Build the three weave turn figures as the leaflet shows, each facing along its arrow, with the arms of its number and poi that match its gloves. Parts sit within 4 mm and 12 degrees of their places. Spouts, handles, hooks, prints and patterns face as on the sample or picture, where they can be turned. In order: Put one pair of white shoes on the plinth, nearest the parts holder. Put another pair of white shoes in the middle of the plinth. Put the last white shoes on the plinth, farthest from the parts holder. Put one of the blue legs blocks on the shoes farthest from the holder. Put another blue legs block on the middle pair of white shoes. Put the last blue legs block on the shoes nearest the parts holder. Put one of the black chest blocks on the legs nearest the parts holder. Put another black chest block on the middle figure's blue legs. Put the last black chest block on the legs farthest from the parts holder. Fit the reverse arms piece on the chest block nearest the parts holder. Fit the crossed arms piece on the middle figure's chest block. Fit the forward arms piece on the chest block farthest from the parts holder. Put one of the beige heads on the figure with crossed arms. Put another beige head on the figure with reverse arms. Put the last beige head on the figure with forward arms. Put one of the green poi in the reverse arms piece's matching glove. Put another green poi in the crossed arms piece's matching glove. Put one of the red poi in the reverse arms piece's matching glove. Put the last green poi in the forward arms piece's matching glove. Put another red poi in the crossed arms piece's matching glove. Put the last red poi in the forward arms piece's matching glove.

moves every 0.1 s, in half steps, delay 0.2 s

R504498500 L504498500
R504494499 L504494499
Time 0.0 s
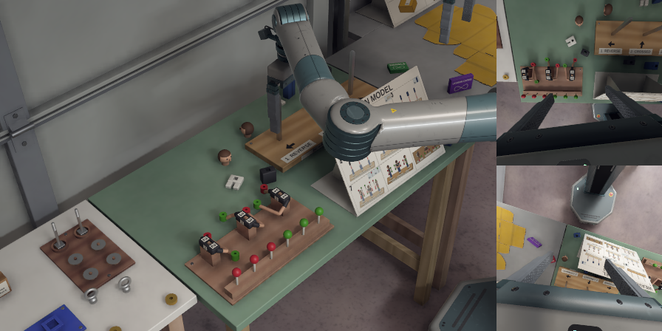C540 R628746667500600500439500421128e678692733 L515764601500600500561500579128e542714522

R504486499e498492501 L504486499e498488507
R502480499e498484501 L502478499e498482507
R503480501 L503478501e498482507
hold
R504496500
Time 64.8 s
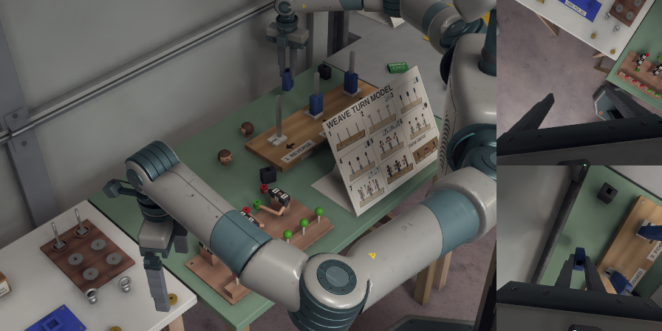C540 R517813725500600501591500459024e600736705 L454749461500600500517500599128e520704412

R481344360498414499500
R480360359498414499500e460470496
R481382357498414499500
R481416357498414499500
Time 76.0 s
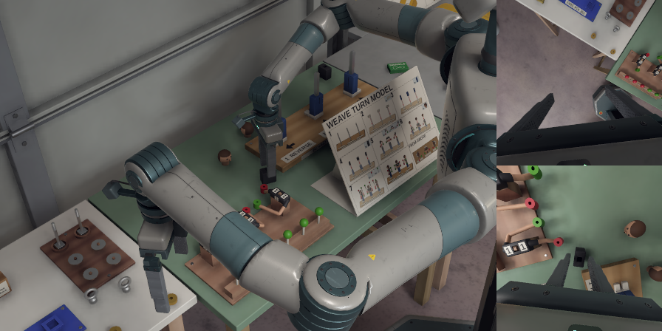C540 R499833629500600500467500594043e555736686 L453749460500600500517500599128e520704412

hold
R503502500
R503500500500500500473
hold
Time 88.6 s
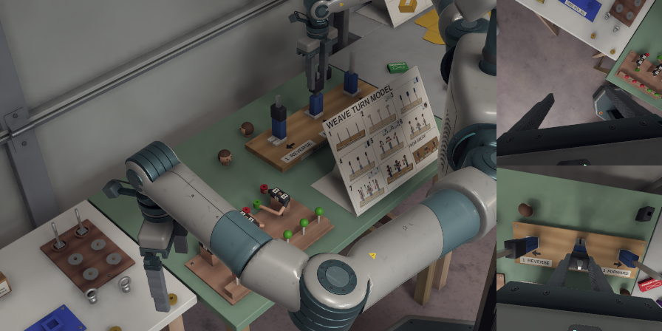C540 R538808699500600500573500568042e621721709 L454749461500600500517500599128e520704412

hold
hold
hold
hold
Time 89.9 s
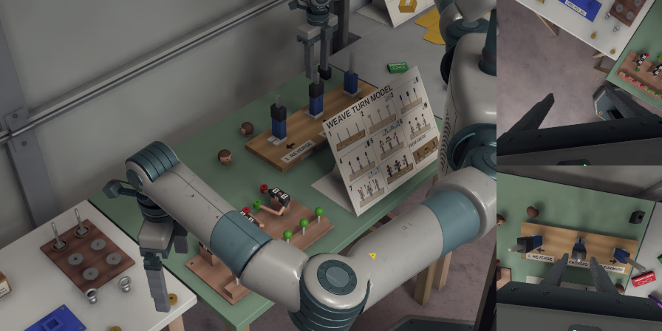C540 R538792700500600500570500571054e623719709 L454749460500600500517500599128e520704412

R525492620500420500505
R530514636501408498500
R531532645503402500500
R531554647502400501500
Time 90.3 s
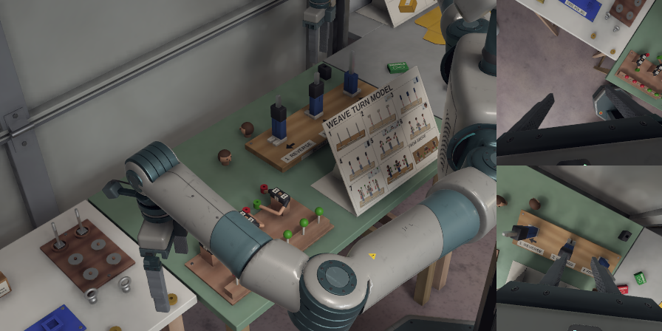C540 R541789716500600499539501592059e626718708 L454749460500600500517500599128e520704412

R531574647502400501500
R529592646502400501500
R530604642503402500500e446520503
R528612632504410501500
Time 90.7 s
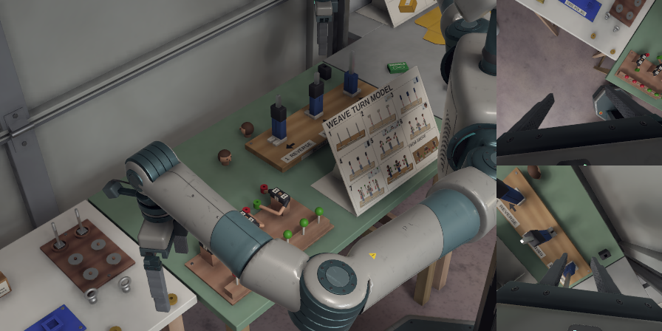C540 R546799739500600499487501599059e624720709 L454749460500600500517500599128e520704412

R523612616504422501500
R520606590504440501500
R514592560504460501500
R509570533504476501500
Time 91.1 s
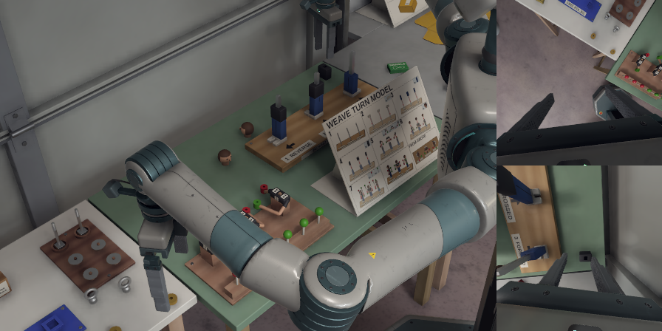C540 R549817758500600499446501584059e614724708 L454749461500600500517500599128e520704412

R504544514
R502524504
hold
R501502498500500500500
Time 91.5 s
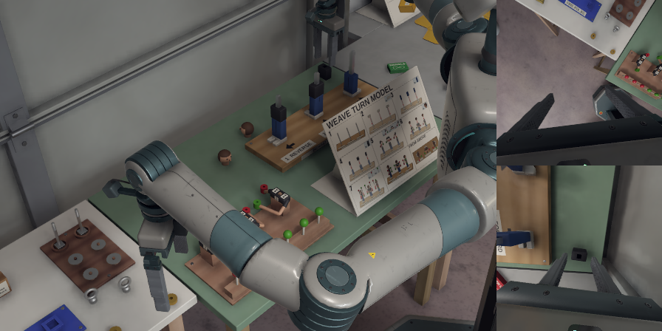C540 R550826763500600500437500578059e609728708 L454749461500600500517500599128e520704412

hold
hold
hold
hold
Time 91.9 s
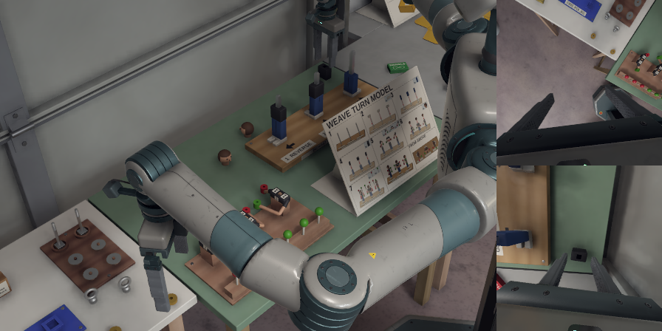C540 R550827763500600500437500578059e608729708 L454749461500600500517500599128e520704412

hold
hold
R501496496
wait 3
R502510497
R502524497500502500500
R502538497
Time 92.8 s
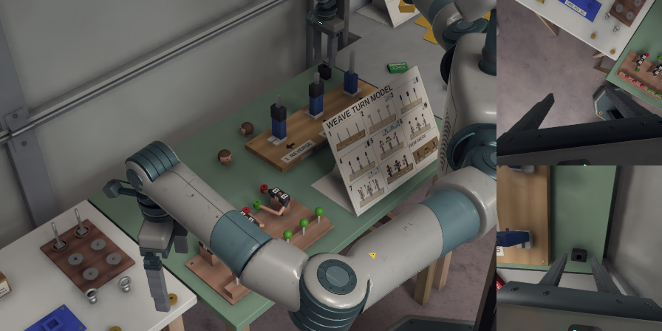C540 R550827762500600500437500578059e608729708 L454749461500600500517500599128e520704412

R502544497
R502538497
R502528497
hold
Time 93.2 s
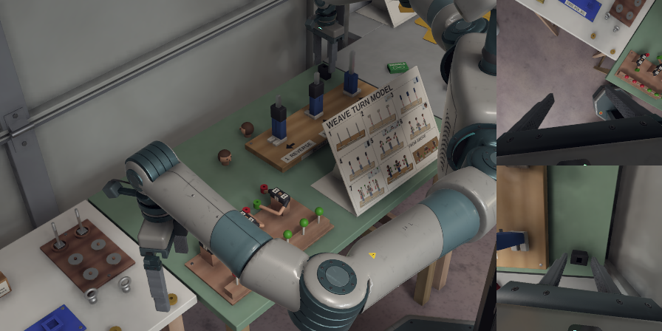C540 R550833762500600500438500578059e606731707 L454749461500600500517500599128e520704412

hold
R501500498
R501498498502500501474
hold
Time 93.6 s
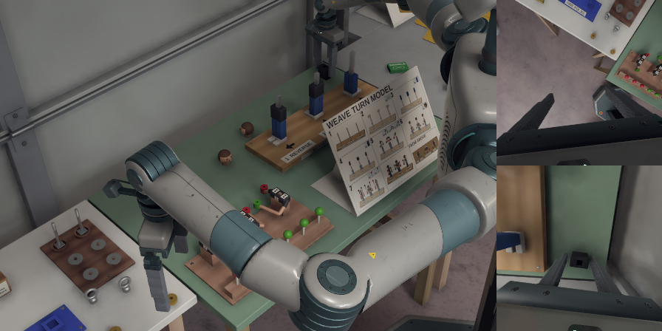C540 R551836762500600500438500578059e605733707 L454749461500600500517500599128e520704412

hold
R502496497500500500500
hold
hold
R501496498
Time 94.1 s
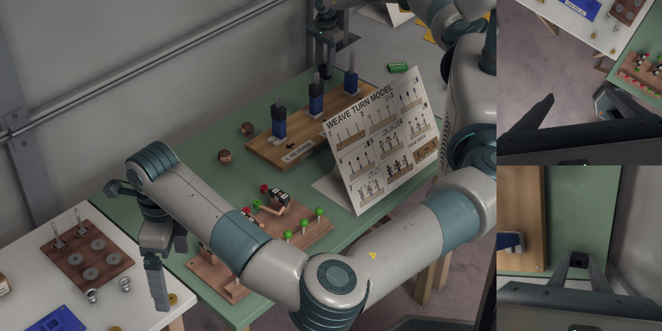C540 R551836762500600500438500578042e605733707 L454749461500600500517500599128e520704412

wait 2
R501492498
R501486498
R501464498
R502440497
R503404492
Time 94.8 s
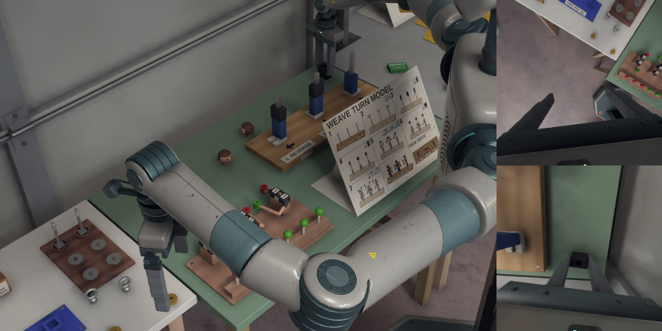C540 R551835762500600500438500578042e606732707 L454749461500600500517500599128e520704412

R508376486
R518354468500498500500
R531344445500496500500
R546340414500494500500
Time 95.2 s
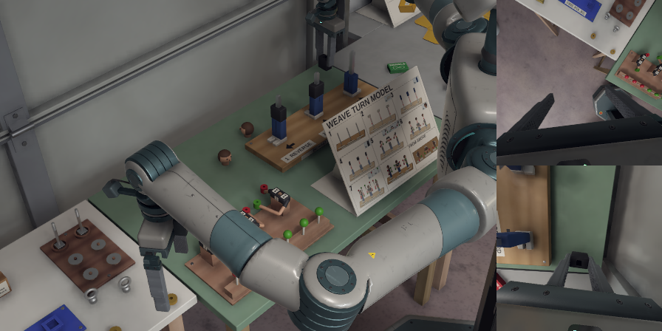C540 R551824762500600500438500578042e611727708 L454749461500600500517500599128e520704412

R560342387498492499500
R569358368497492500500
R573382364497492500500e620484481 Le498500503
R564422377498492499500
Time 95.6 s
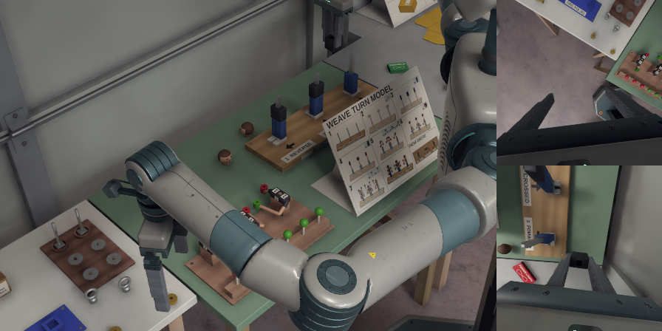C540 R556800751500600501436499577042e630719708 L454749461500600500517500599128e520704412

R553458399
R536490429497494498500
R522508456
R512512476
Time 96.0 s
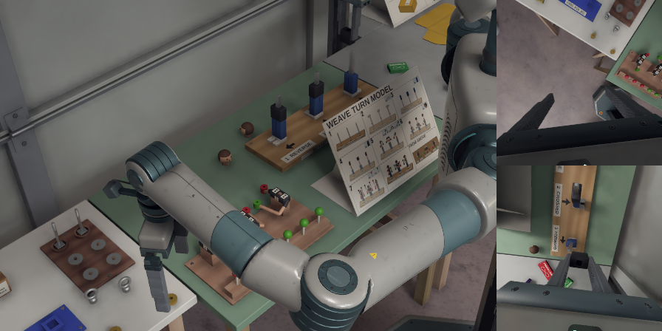C540 R567785731499600502432498574042e649716704 L454749460500600500517500599128e520704412

hold
R503504492
R502500497
hold
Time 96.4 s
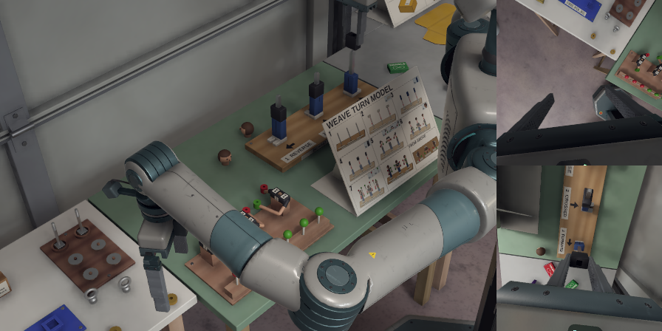C540 R569786727500600500431500573042e651716704 L453749461500600500517500599128e520704412

hold
R501498498
hold
hold
R501500498
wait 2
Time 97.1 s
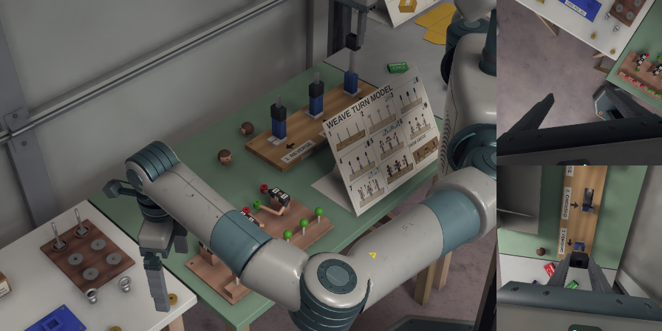C540 R569787727500600500431500573042e651716704 L454749461500600500517500599128e520704412

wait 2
R501506498
R501518498
R501530498
R501538498
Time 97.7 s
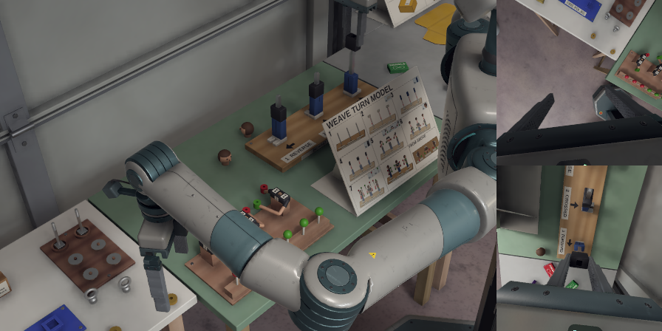C540 R568787727500600500431500573042e650716704 L454749461500600500517500599128e520704412

R501554498
R501568498500502503500
R501578498
R502578497
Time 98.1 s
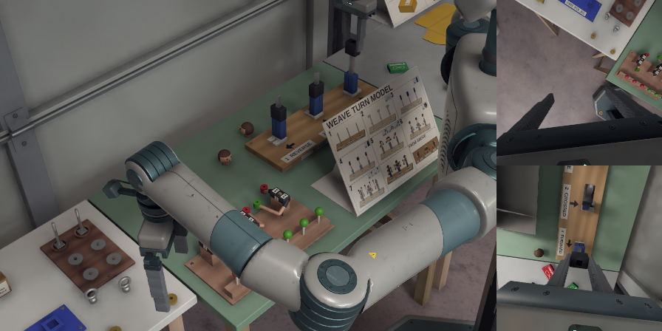C540 R568794727500600500431500573042e650716704 L454749461500600500517500599128e520704412

R501568498
R501554498500500500500
R501536498
R501522498500500500512
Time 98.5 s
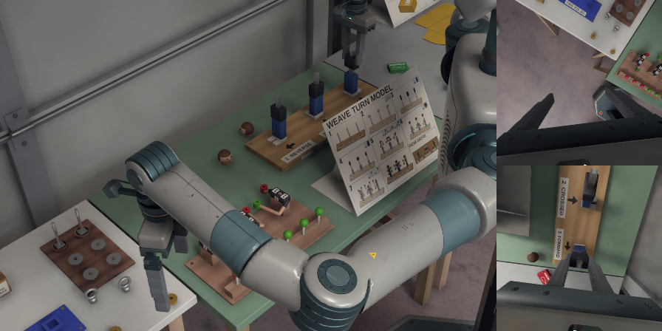C540 R568805727499600500432500573042e648716705 L454749461500600500517500599128e520704412

hold
hold
hold
hold
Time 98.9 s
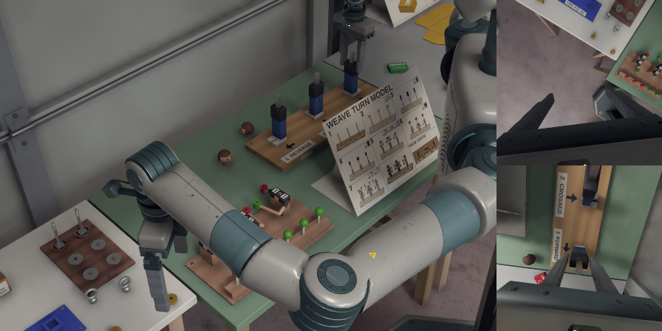C540 R568811727500600500432500573054e647716705 L454749461500600500517500599128e520704412

hold
R502490497
R502478497
R499448494500498500500e510504500
R494418488500496500500
R478398470500488500500
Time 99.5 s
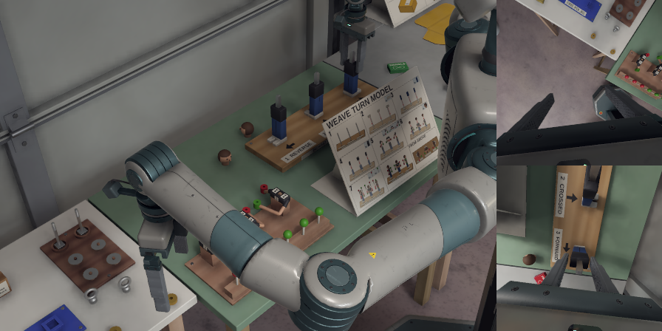C540 R568809727500600500432500573054e648716705 L454749461500600500517500599128e520704412

R461396446500480500500
R436420413500468500500
R419448387501458498500
R404474367501450498500
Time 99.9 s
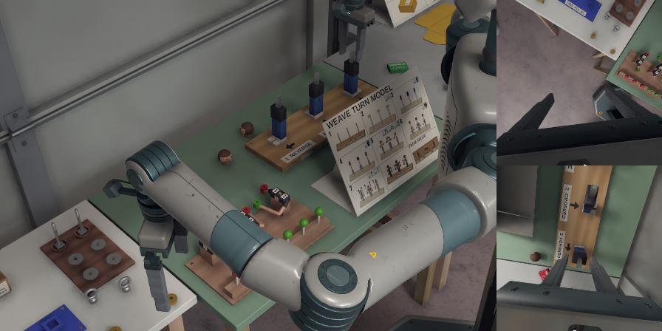C540 R565795722499600500427500568054e647716705 L454749461500600500517500599128e520704412

R398488355500444500487
R397494346500442500500
R401498342500442500500
R404498339500444500500e359510507
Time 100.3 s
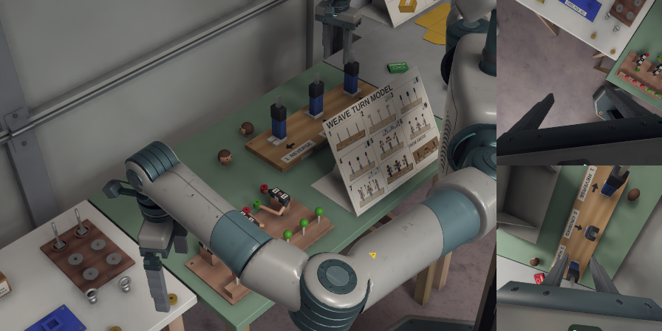C540 R550790702500600500412500547041e632718708 L453749460500600500517500599128e520704412

R408502337497444500500e352508500
R413510336497442500500e347508490
R419520336499442502500e344514481
R425534331500442500500e339522471
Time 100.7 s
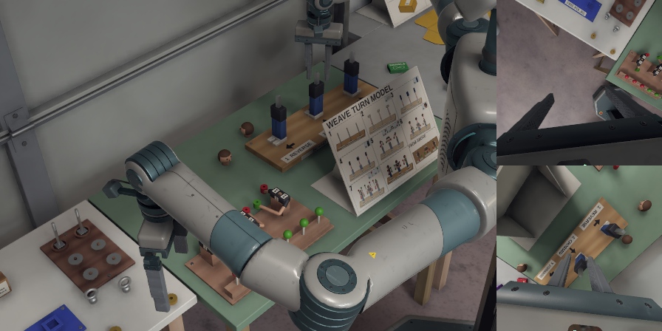C540 R534790677500600500402500518041e610719708 L454749460500600500517500599128e520704412

R429544329500442500500e333528459
R436554324500442500500e330532447
R439558323499442502500e332538432
R446560321499444502500e334542419
